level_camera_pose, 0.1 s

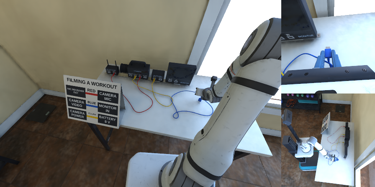R 409 594 544, 15 67 73, 98 0 -21, 19. Base. Camera 1520, 0 75 66, 100 0 0
R602648386515567573598500479019 B500500500

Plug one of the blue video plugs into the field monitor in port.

R601653384516567573598500479000
